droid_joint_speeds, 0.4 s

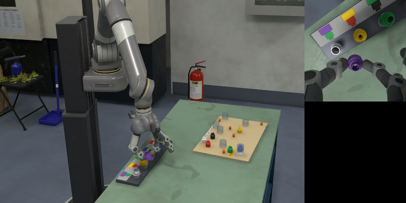R joints 69 41 8 101 -16 46 -113, 324 -486 927, 3 4 -100, 75 66 5, 26, tips 0 -25 175, 30 96 176, 0 24 178, -30 95 176. Torso joints 836. Base. Camera 561 -1900 1718, -14 92 -37, 99 13 -3

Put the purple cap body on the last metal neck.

[0.27, 0.06, 0.09, -0.06, -0.08, 0.02, -0.53, 0.93, 0.000, 0.000, 0.000, 0.000, 0.000, 0.000, 0.000, 0.000, 0.000, 0.000, 0.000, 0.000, 0.000, 0.000, 0.000, 0.000]
